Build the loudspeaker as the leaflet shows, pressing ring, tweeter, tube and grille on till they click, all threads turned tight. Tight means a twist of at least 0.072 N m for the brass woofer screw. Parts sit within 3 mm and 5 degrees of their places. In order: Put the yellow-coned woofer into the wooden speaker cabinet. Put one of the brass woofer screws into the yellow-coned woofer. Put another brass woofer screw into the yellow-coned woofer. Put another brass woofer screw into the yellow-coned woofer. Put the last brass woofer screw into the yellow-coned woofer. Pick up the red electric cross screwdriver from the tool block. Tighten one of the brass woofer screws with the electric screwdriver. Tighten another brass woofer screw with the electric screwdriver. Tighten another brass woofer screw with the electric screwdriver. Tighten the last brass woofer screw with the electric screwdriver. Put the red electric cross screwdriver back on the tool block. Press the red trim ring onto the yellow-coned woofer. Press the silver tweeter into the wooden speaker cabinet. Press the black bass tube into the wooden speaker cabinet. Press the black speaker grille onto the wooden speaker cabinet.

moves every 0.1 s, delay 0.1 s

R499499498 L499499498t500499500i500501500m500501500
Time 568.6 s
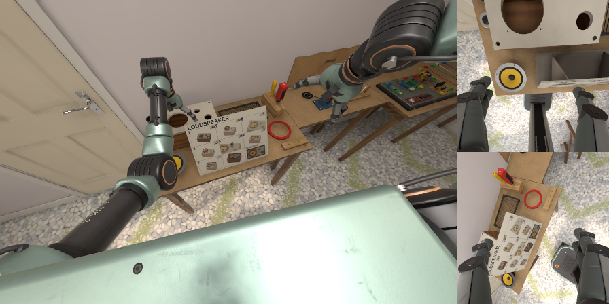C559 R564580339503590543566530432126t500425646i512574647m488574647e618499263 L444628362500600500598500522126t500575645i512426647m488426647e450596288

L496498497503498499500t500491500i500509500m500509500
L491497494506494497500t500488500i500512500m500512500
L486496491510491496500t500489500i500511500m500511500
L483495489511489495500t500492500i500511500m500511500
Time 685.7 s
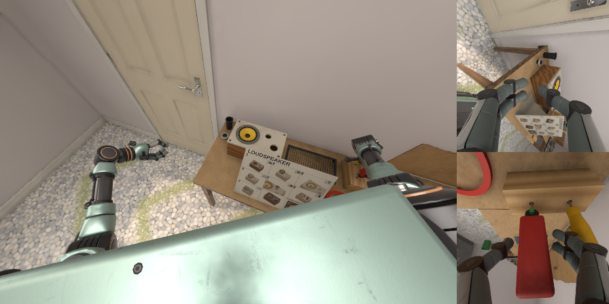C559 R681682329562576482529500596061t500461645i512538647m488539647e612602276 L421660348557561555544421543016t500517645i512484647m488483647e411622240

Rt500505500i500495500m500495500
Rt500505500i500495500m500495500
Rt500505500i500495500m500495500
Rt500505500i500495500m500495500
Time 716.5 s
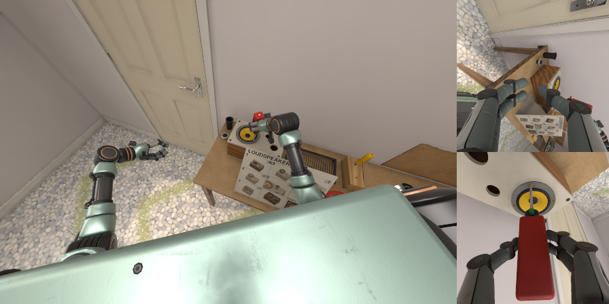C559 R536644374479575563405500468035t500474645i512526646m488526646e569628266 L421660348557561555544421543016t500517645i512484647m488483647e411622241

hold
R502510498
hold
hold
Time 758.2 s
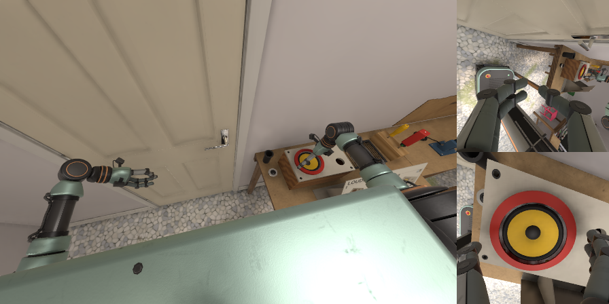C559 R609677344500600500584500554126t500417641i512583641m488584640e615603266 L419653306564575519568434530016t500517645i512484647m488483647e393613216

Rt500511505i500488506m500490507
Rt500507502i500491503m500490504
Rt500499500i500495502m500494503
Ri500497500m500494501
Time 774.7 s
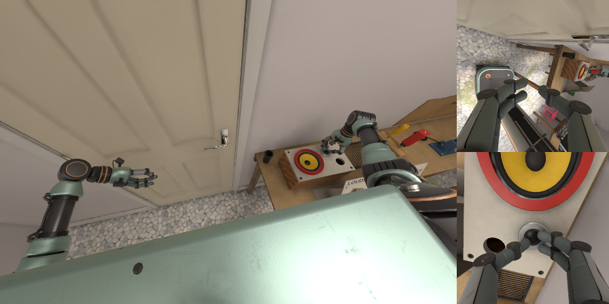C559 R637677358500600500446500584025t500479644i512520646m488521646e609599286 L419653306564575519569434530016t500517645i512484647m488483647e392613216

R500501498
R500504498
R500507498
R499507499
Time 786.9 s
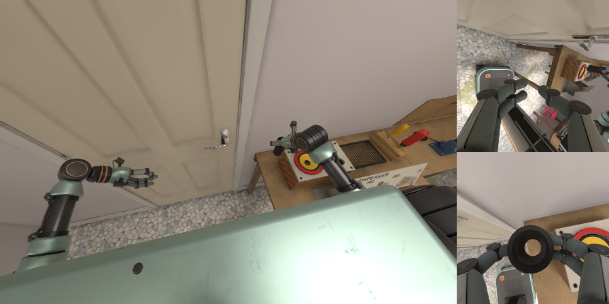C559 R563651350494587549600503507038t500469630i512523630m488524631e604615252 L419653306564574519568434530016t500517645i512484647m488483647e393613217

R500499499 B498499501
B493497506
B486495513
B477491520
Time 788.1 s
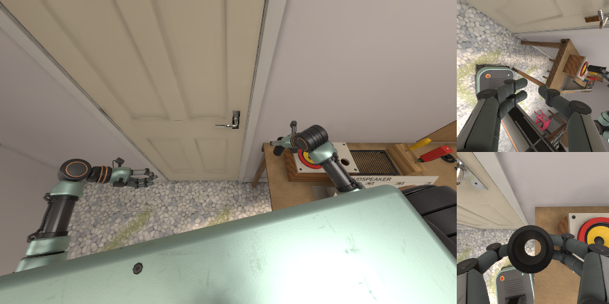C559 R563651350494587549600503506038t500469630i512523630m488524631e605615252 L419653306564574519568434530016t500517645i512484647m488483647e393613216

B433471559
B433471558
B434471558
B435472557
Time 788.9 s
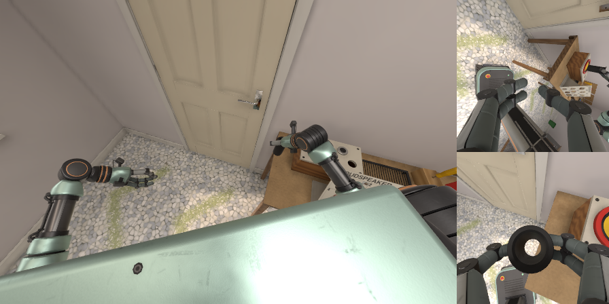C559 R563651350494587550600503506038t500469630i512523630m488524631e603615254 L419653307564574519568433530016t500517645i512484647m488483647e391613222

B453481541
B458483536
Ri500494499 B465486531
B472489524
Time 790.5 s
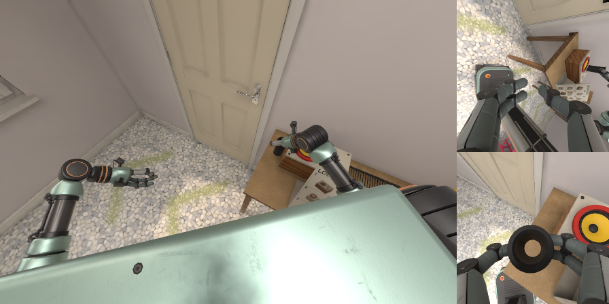C559 R563651350494587550600503507038t500469630i512524631m488524631e604615253 L419653306564574519568434530016t500517645i512484647m488483647e393613217

B494431501
B493429500
B493428500
B493431500
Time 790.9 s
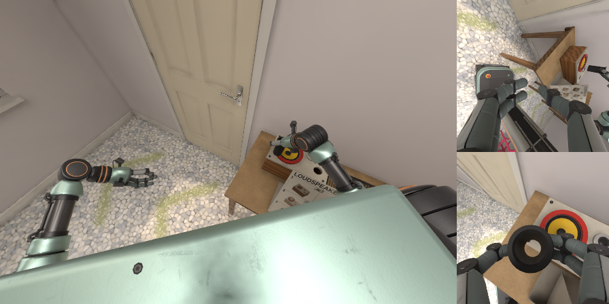C559 R563651350494587550600503506038t500469630i512524631m488524631e600615252 L418653306564575519569434530016t500517645i512484647m488483647e389613216

B494433500
B494438500
B494443500
B495449500
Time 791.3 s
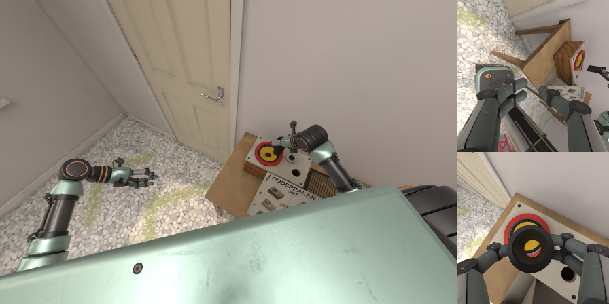C559 R563651350494587549600503507038t500469630i512524631m488524631e604615252 L418653306564575519569434530016t500517645i512484647m488483647e392613216

B496457500
B497465500
B497475500
B498484500
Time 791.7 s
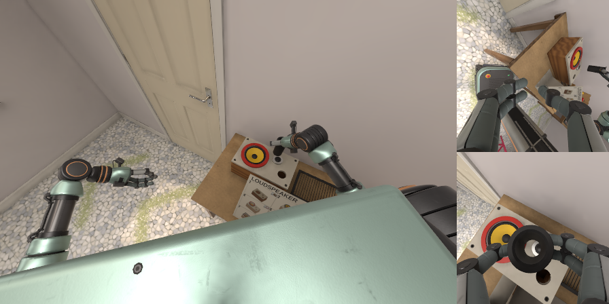C559 R562651350494587549600504507038t500469630i512524631m488524631e602615252 L418653306564575519569434530016t500517645i512484647m488483647e391613216

hold
hold
hold
hold
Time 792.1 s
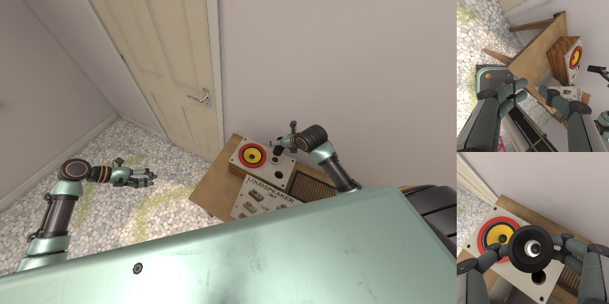C559 R563651350494587550600503507038t500469630i512524631m488524631e605615253 L419654306564574519568434530016t500517645i512484647m488483647e393613217

hold
hold
hold
hold
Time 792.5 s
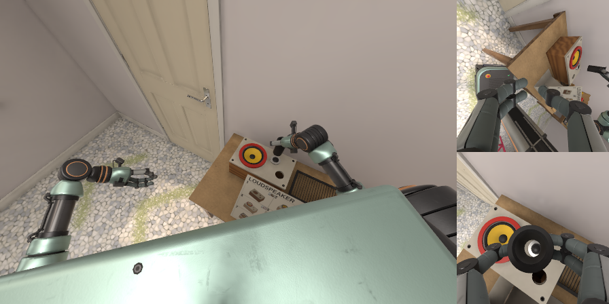C559 R563651350494587550600503506038t500469630i512524631m488524631e604615252 L418653306564575519569434530016t500517645i512484647m488483647e392613216

hold
hold
hold
hold
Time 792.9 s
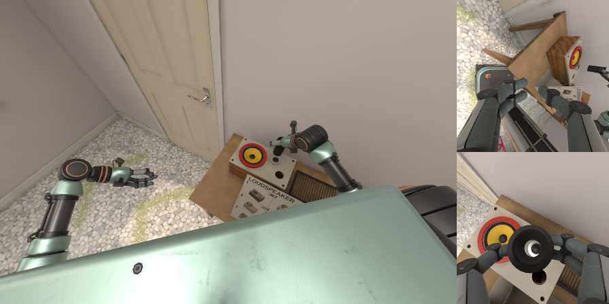C559 R563651350494587550600503507038t500469630i512524631m488524631e604615252 L419653306564574519568434530016t500517645i512484647m488483647e393613216

R501500499
hold
hold
L500500499
hold
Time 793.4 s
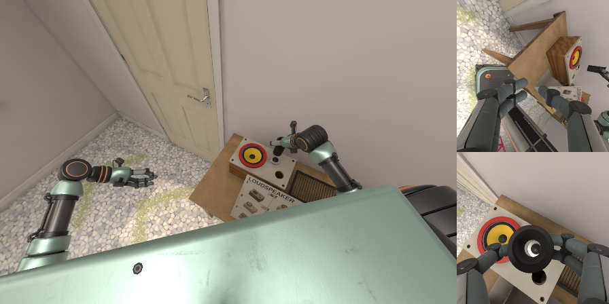C559 R563651350494587550600503507038t500469630i512524631m488524631e604615252 L419654306564575519568434530016t500517645i512484647m488483647e393613216

hold
R502504490501496500500
R503509480502492500500
R505515469505489500500
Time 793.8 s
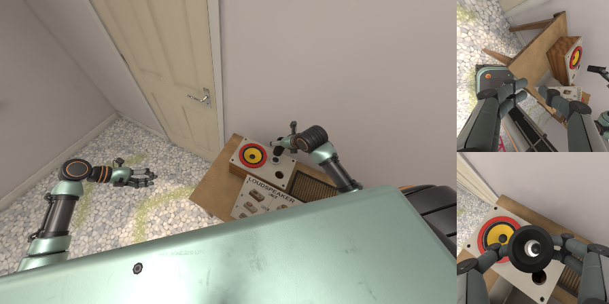C559 R564653347492586550599503510038t500469630i512524631m488524631e609611248 L419654306564574519568434530016t500517645i512484647m488483647e393613216

R506519461506488500500
R507518457506487499500
R506514460505487500500
R503513471503490500500
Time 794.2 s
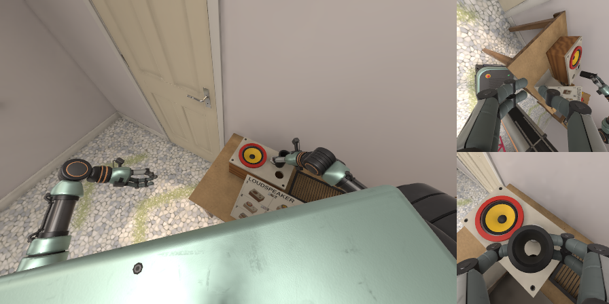C559 R566661330483582555595500530038t500469630i512524631m488524631e625592240 L418654306564574519568434530016t500517645i512484647m488483647e393613217

R502514484501494500500
R501510494
R500503498
hold
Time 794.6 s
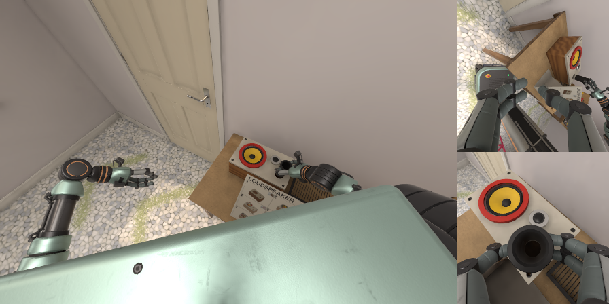C559 R566665326480581555594500535038t500469630i512524631m488524631e625590236 L419654306564575519568434530016t500517645i512484647m488483647e393613217

hold
hold
R500503499
R500507500499500499500
R500508499
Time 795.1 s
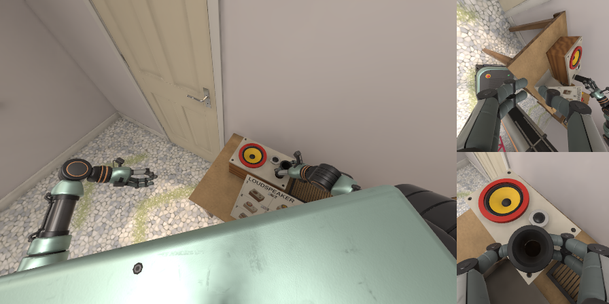C559 R566666326480581554594500535038t500469630i512524631m488524631e623593234 L418654306564575519569434530016t500517645i512484647m488483647e393613217

R499506499
R500506499
R500506499
R500507499
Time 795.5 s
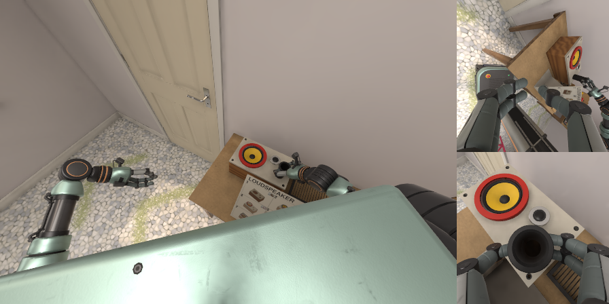C559 R566669326480582554594499535038t500469630i512524631m488524631e620597232 L419654306564575519568434530016t500517645i512484647m488483647e393613217

R500508499
R500513499
R500517499
R500519499
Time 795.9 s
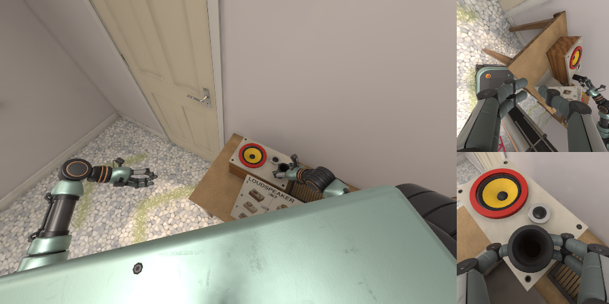C559 R566674326480582554594500535038t500469630i512524631m488524631e614603229 L418654306564575519569434530016t500517645i512484647m488483647e393613217

R500518499
R500516499i500493497
R500511499
R500506499
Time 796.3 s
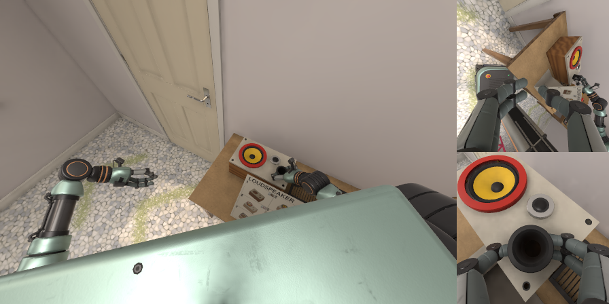C559 R566682326480582554594499535038t500469630i512523631m488524631e608607226 L419654306564575519569434530016t500517645i512484647m488483647e393613217

hold
hold
hold
R499500499497500499500t500504499i500497499m500496499
R498501499494500498500t500501500i500499500m500499500
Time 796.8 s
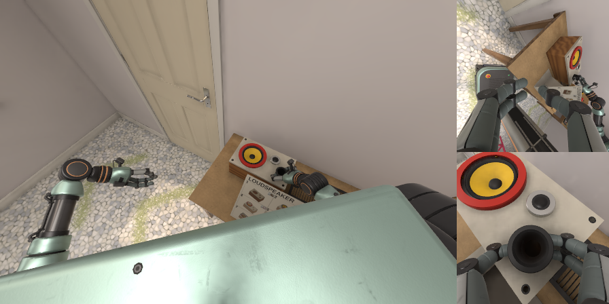C559 R566683326481583553594499535038t500469630i512524631m488524631e607608227 L418654307564575519568434530016t500517645i512484647m488483647e393613217

R498501499491500497500t500498500i500501500m500501500 L500499499
R498500499489500496500t500497500i500502500m500502500
R499500499488500495500t500496500i500503500m500504500
R499501499487500495500t500495503i500508500m500507500
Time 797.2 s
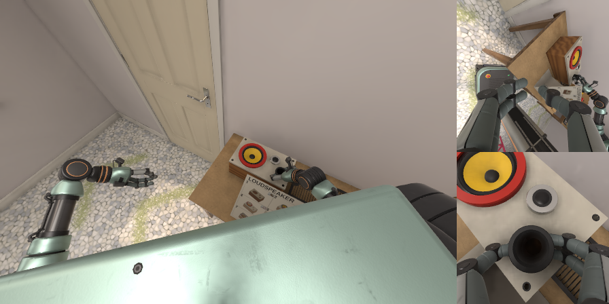C559 R566683326486591540594499535043t500466630i512526631m488527632e604612231 L419654306564575519568434530016t500517645i512484647m488483647e393613217

R500501499486500495500t500499500m500507500
R500501499486500495500i500505500m500504500
R501500499486500495500t500503499
R501500499486500495500
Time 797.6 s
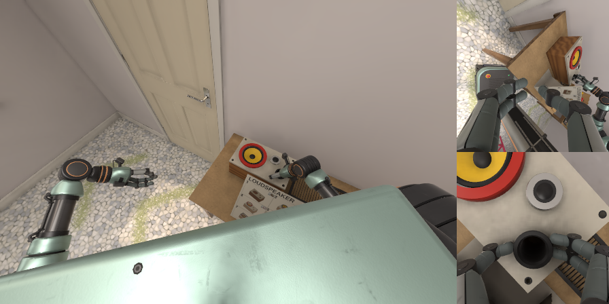C559 R566684326492597524594500535051t500465630i512533632m488533631e598618239 L419654306564575519568434530016t500517645i512484647m488483647e393613217

R501501499487500495500m500499500
R500501499488500496500
R500500499490500497500t500502499
R501500500493500497500m500499499
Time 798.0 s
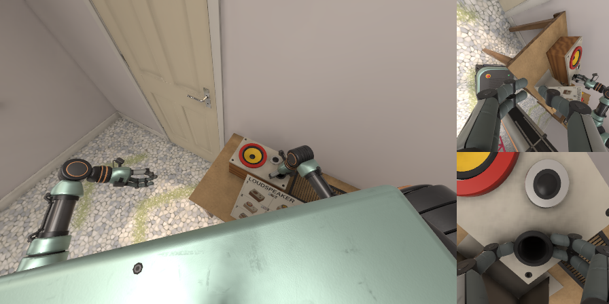C559 R566685325498600504594500535050t500466631i512533632m488533632e591623247 L419654306564575519568434530016t500517645i512484647m488483647e393613216

R501500499
R501500499
hold
hold
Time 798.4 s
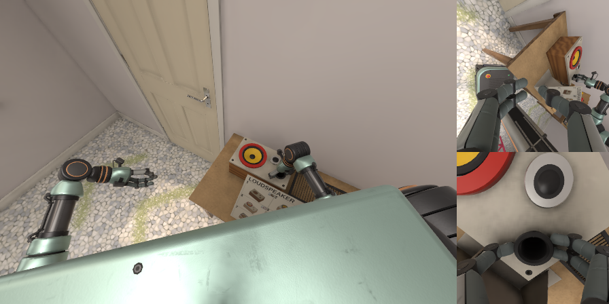C559 R566685325500600501594500535050t500466630i512533632m488533631e589624248 L419654306564574519568434530016t500517645i512484647m488483647e393613216

Rt500500503i500504506m500503506
Rt500496508i500505507m500504508
Ri500505507m500506509
Rt500496505i500506505m500507507
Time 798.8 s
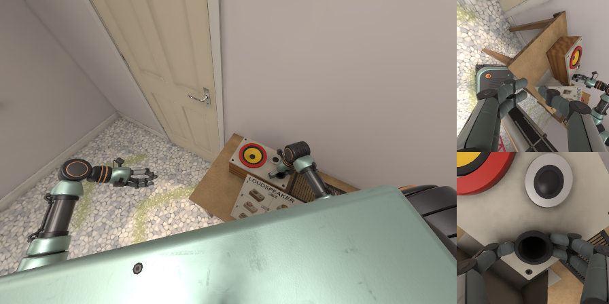C559 R566684326500600501594499535052t500465635i512535637m488534637e589624249 L419654307564574519568433530016t500517645i512484647m488483647e393613217

R502504499499500501500t500497502i500505504m500508506
Rt500498500i500505503m500509505
Rt500499498m500510504
Rt500500496m500511503
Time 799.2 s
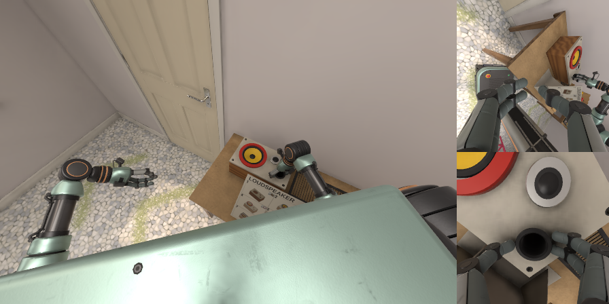C559 R566683326501600501594499535055t500463637i512537639m488534639e589624249 L419654307564574519568433530016t500517645i512484647m488483647e394613217

R502506500t500498500i500505501m500511503
R503502500t500497502m500512502
R503496500m500513502
R503492499i500502499m500511501
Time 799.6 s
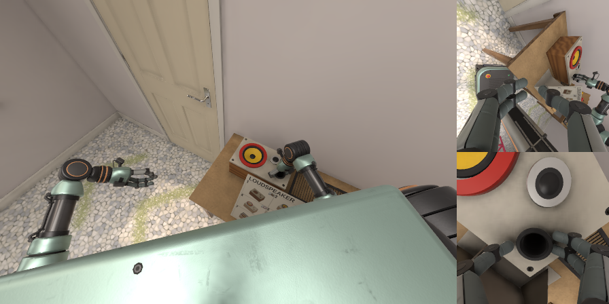C559 R566683325501600501594499535063t500461637i512541640m488542641e590623249 L419654306564574519568434530016t500517645i512484647m488483647e393613217

R501489499i500498499m500503499
R500491498i500497499m500495498
Rm500493498
Rm500494498
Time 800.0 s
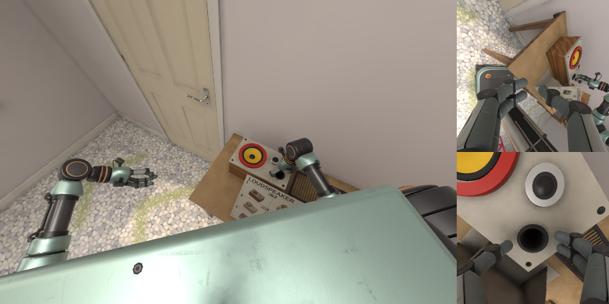C559 R566680325500600500594500535064t500461637i512539639m488543640e591622249 L419653306564575519569434530016t500517645i512484647m488483647e393613216

Ri500499499
Rt500502499i500496495m500494495
Rt500510493i500488492m500487492
Rt500511493i500488493m500488493
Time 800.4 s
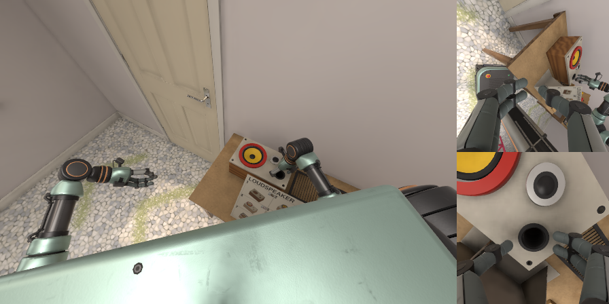C559 R566680325500600500594500535053t500464636i512534635m488534635e591622249 L419654306564575519568434530016t500517645i512484647m488483647e393613216

Rt500509494i500490496m500490496
Ri500492498m500491498
Rt500503499i500488499m500488499
Rt500503500i500494500m500495500
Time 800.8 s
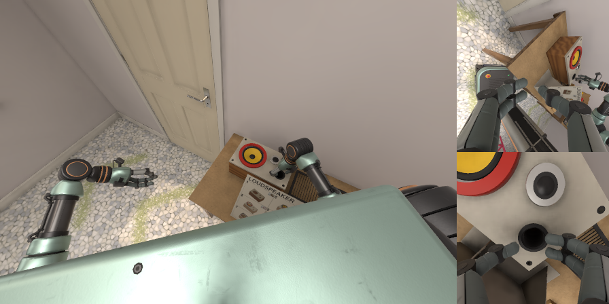C559 R566680325500600500594500535034t500472629i512523631m488523631e591622249 L419654306564574519568434530016t500517645i512484647m488483647e393613217

Rt500504500i500495500m500495500
Rt500506500i500496500m500497500
Ri500497500
Rt500505500m500498500
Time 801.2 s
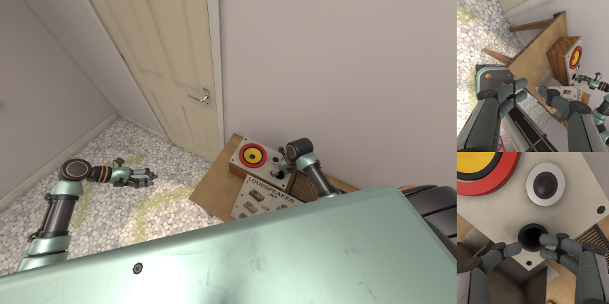C559 R566680325500600500594500535020t500478629i512515631m488516630e591622249 L419654306564575519568434530016t500517645i512484647m488483647e393613216

Rt500505500
Rt500505500m500499500
Rt500501499i500498499m500498499
R500500499t500505497i500494498m500494498
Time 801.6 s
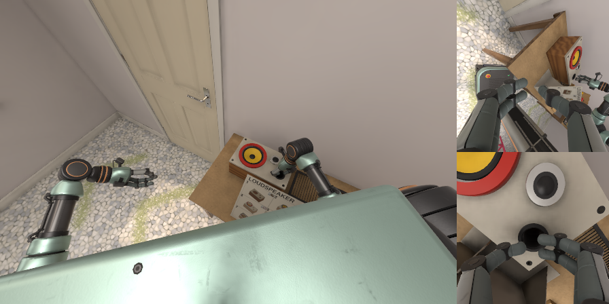C559 R566680325500600500594500535015t500483630i512515631m488515630e591622249 L419654306564575519568434530016t500517645i512484647m488483647e393613217

R500505499t500502499i500498499m500499499
R500510499t500501501i500501501m500501501
R501512499i500503501
R500511499m500502501
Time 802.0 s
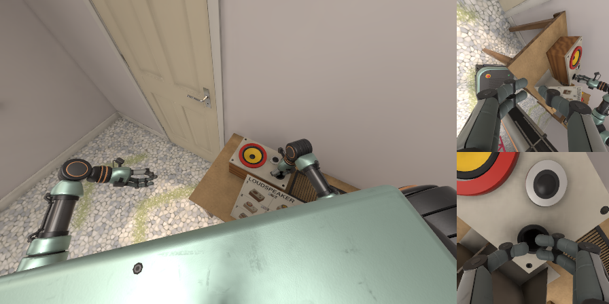C559 R566683325500600500594500535012t500485629i512513630m488513630e590623249 L419654306564575519568434530016t500517645i512484647m488483647e393613217

R500510499
R500509500
R501511499
R501514499i500501502
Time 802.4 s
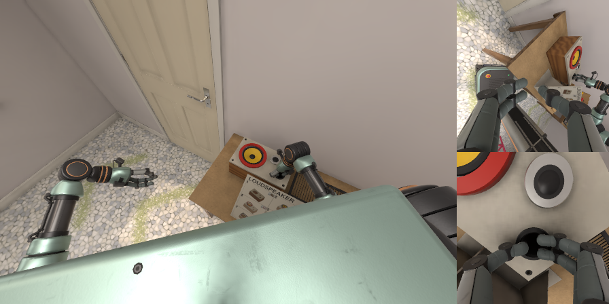C559 R566685326500600501594500535011t500485628i512514629m488513629e589624249 L419654307564574519568433530016t500517645i512484647m488483647e393613217

R501517499m500502502
R501519499i500501503
R501522499t500501501i500501502m500500501
R501525499t500504500i500498501m500497500
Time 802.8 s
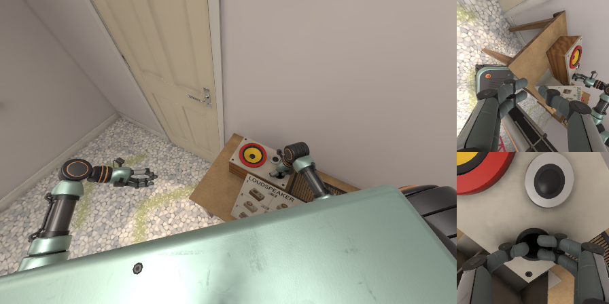C559 R566686327500600503594499535011t500486626i512514627m488514628e588624251 L419654307564574519568433530016t500517645i512484647m488483647e394614219

R501525499t500508498i500494500m500494499
Rt500512496i500490498m500491498
Rt500511496i500490499m500490498
Rt500506499i500493501m500494501
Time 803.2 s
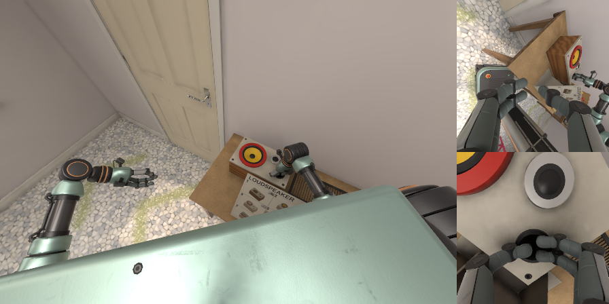C559 R566687327500600503593499535000t500494621i512509623m488508624e588624250 L419654307564574519568433530016t500517645i512484647m488483647e394614219

Rt500501503i500497503m500497501
R503521499t500498505i500499505m500500503
R503520499t500495506i500501506m500503504
R502513498t500494506i500503506m500504504
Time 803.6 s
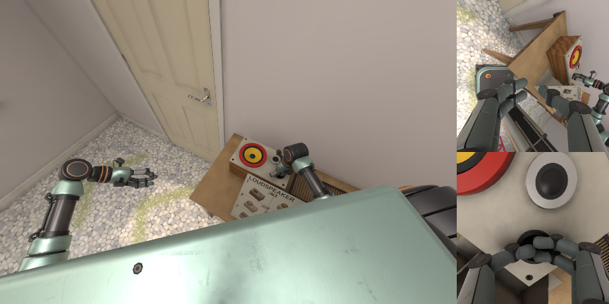C559 R566687327500600503593499536000t500494622i512508623m488507626e588624251 L419654307564574519568433530016t500517645i512484647m488483647e394614219

R502505498t500493506i500504506m500505504
R502495498i500505506m500506504
R502484498t500493505
R501474498i500504503
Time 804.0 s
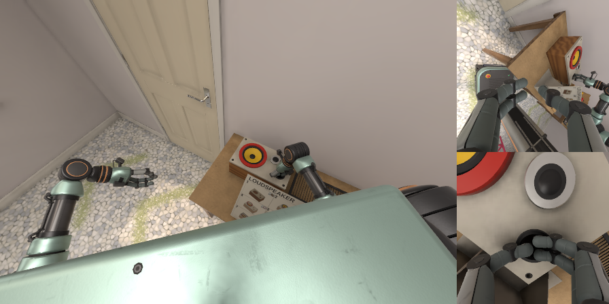C559 R566685325500600501594500535005t500489627i512511629m488511629e590623248 L419653306564575519568434530016t500517645i512484647m488483647e393613216

R500469497t500497502i500503501m500503501
R500472497
R500478499
R501487500
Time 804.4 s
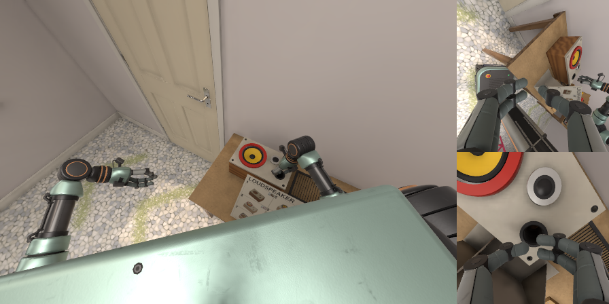C559 R566674325500600501594500535012t500485629i512514630m488514630e594621251 L419653306564575519568434530016t500517645i512484647m488483647e393613217

hold
hold
R500500499
Rt500499501i500501501
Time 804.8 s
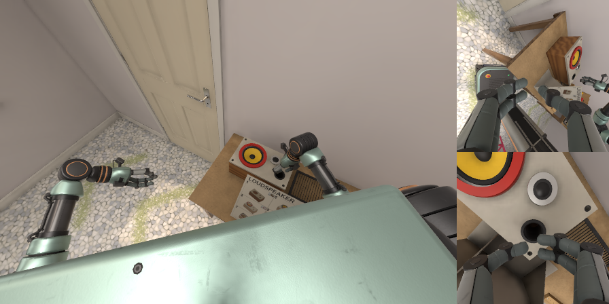C559 R566672325500600500594500535012t500485630i512514630m488514630e595621250 L419653306564575519568434530016t500517645i512484647m488483647e393613216

Rt500488507i500511508m500511508
Rt500460513i500540515m500540515
Rt500431504i500570506m500570506
Rt500428490i500574491m500574491
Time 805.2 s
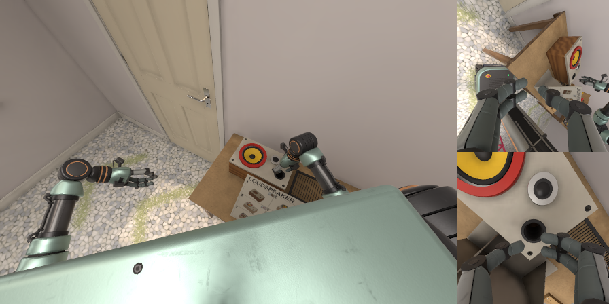C559 R566672325500600500594500535083t500449643i512549646m488549646e595621251 L419653306564575519568434530016t500517645i512484647m488483647e393613217

Ri500550485m500550485
Rt500476487i500526486m500526486
Rt500491493
hold
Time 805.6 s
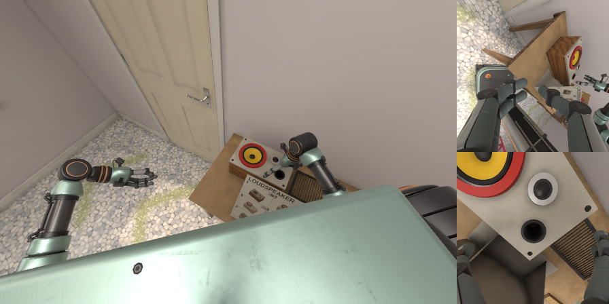C559 R566672325500600500594500535126t500401628i512600631m488600631e595621251 L419653306564575519568434530016t500517645i512484647m488483647e393613217

R502499499
R510498499499496500500
R520497500498490500500
R532497499497484501500
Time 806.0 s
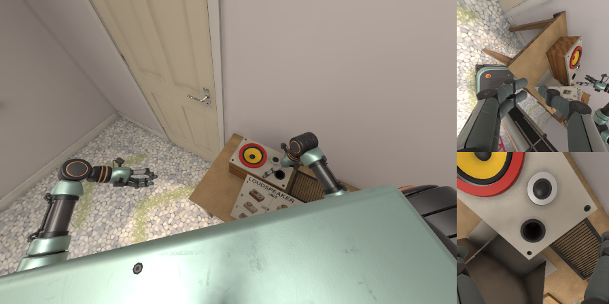C559 R569671325500600499592500539126t500398626i512603629m488602629e600618252 L419654306564574519568434530016t500517645i512484647m488483647e393613217

R542497498497480500500
R548501495500479498500
R547506493504480496500
R544515488507483493500
